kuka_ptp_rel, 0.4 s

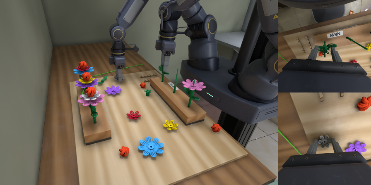R joints -13 44 -30 100 1 36 -3, 474 -267 30, 0 0 -100, 11 99 0, 47. L joints -47 45 9 103 -23 52 53, 307 -111 129, 1 0 -100, 31 95 0, 44. Torso joints 509. Base. Camera 681 511 432, -32 -79 -53, -93 37 2

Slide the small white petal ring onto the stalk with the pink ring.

R: PTP_REL {A1 0.00, A2 -0.01, A3 0.00, A4 -0.04, A5 0.00, A6 0.05, A7 0.00}
R: GRIP(46.8)
L: PTP_REL {A1 3.94, A2 -8.35, A3 0.57, A4 -1.80, A5 2.21, A6 8.96, A7 -5.90}
L: GRIP(80.6)
